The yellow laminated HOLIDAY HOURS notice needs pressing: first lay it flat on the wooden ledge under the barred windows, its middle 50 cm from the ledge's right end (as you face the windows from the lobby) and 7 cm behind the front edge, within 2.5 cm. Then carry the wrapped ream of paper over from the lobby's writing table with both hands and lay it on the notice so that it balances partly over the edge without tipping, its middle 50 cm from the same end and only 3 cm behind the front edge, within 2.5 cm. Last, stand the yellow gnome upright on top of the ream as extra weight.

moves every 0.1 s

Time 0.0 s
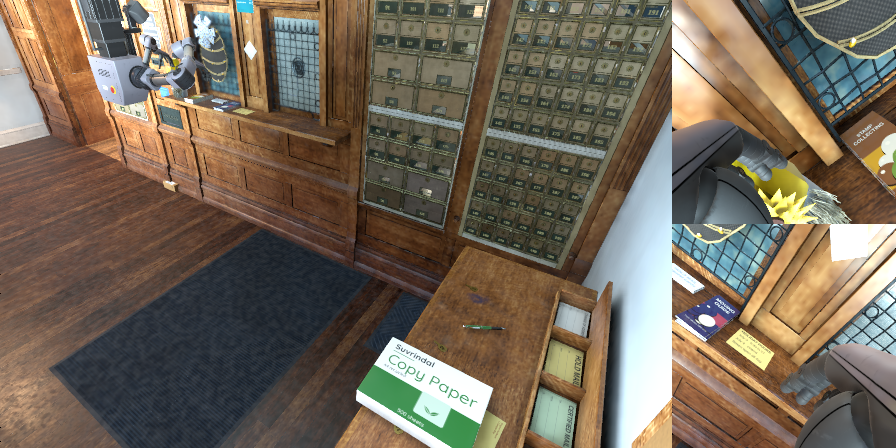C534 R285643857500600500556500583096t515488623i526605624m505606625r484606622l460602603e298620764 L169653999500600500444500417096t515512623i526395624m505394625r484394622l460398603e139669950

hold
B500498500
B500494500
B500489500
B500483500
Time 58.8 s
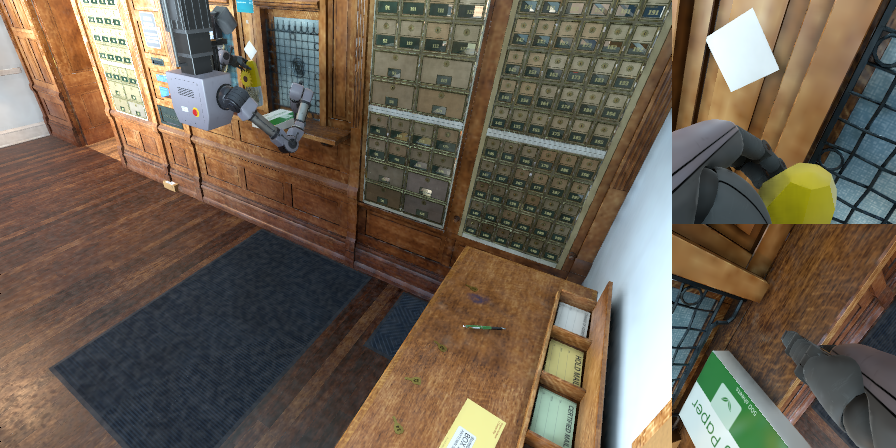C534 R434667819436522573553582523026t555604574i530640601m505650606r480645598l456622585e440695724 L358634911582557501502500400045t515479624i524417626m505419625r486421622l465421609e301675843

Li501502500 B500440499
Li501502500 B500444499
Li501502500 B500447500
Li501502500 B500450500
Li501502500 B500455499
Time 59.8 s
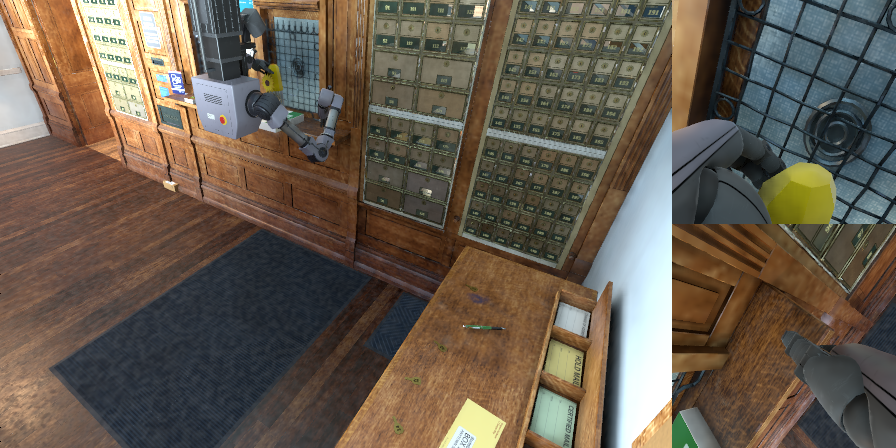C534 R473667793436522574553582523026t555604574i530640601m505650606r480645598l456622585e479695697 L397634885582557501501500400044t515478624i524418626m505420625r486422621l465421609e341675817

Li501502500 B500486500
Li501502500 B500491500
Li501502500
Li501502500r499501500
Li501502500r499501500
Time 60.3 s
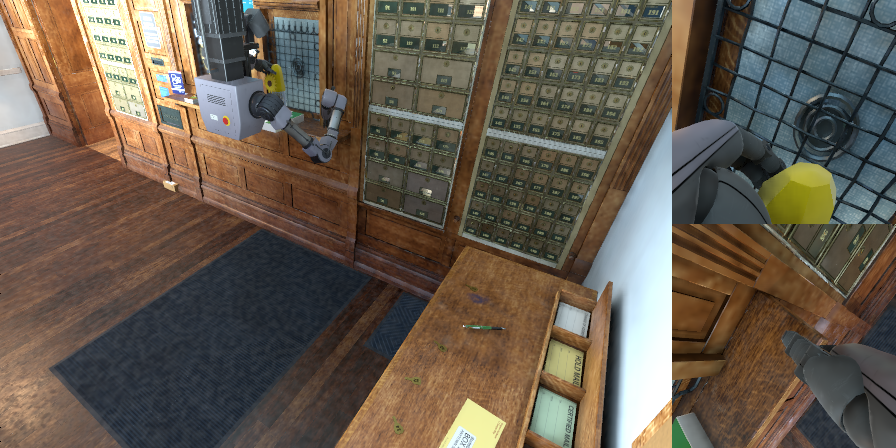C534 R477667790436522574553582523026t555604574i530640601m505650606r480645598l456622585e483695695 L401634882582557501501500400043t515477624i524418626m505420625r486422621l465421609e344675814

Li501502500r499501500
Li501502500r499502500
Li501502500r499502500
Li501502500r499501500
Li501502500r499501500
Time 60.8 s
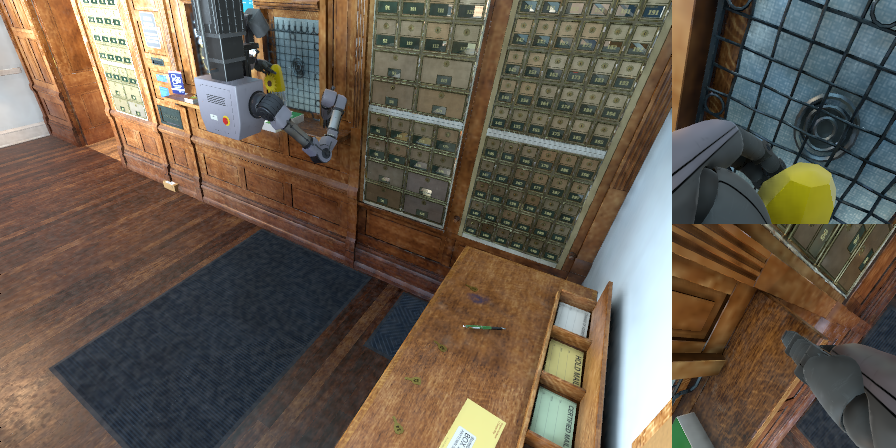C534 R477667790436522574553582523026t555604574i530640601m505650606r480645598l456622585e483695695 L401634882582557501501500400043t515477624i524418626m505420625r486422621l465421609e344675814

Li501502500r499501500
Li501502500r499501500
Li501502500r499501500
L501500504i501502500r499501500
L504501510i501502500r499501500
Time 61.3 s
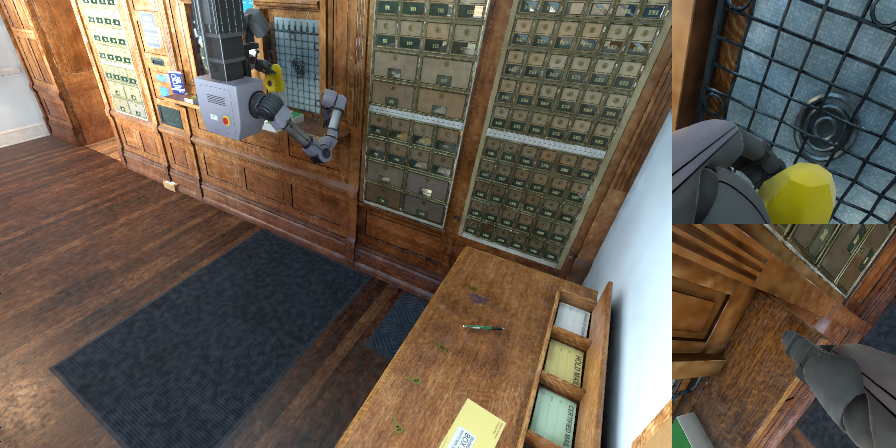C534 R477667790436522574553582522026t555604574i530640601m505650606r480645598l456622585e483695695 L402634882582557501501500400043t515477624i524418626m505420625r486422621l465421609e345675814

L507503516i501502500r499501500
L509506520500499500500i501502500r499501500
L508510519i501502500r499501500
L505512513i501502500r499502500
L502512507i501502500r499502500
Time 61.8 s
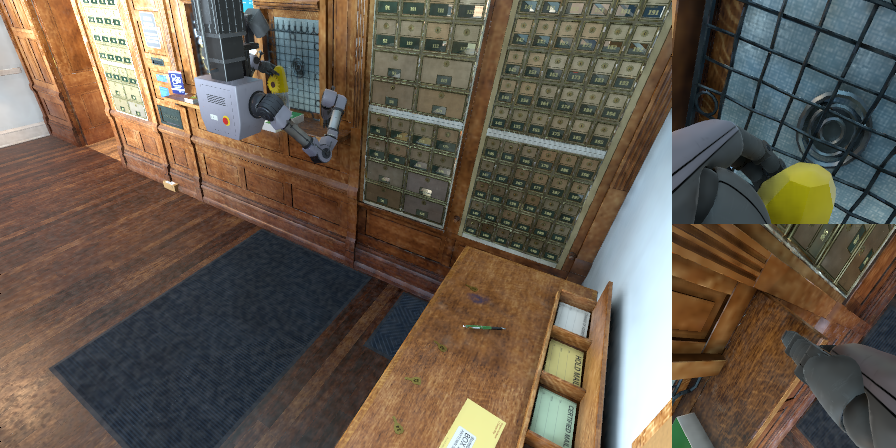C534 R477667790436522574553581522026t555604574i530640601m505650606r480645598l456622585e483695695 L405637891582558501502500400043t515477624i524418626m505420625r486422621l465421609e349674815

L501510503i501502500r499502500
L500508501t502485497i501503500m500514497r500502500l500501500
L500508500i500503500m500513497l501503500
hold
hold
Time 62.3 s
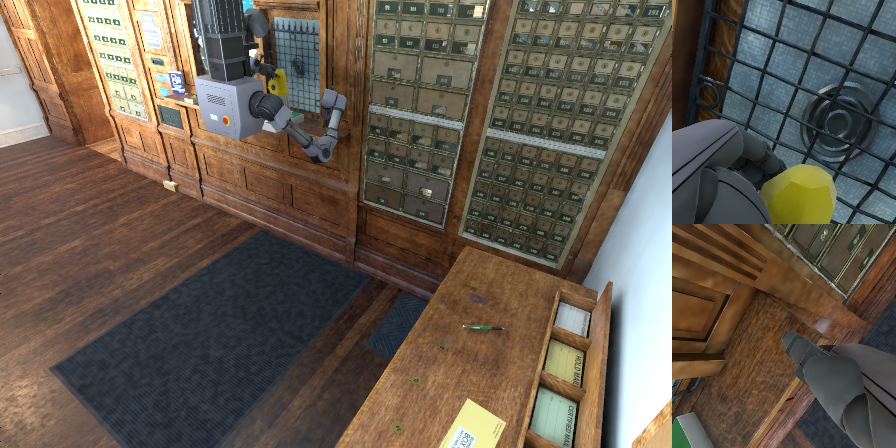C534 R477667790436522574553582523026t555604574i530640601m505650606r480645598l456622585e483695695 L405642892582557502502500400042t517477624i524419626m505421625r487423621l466424609e348676813

L500501500
hold
Lt499484496
L500499500
hold
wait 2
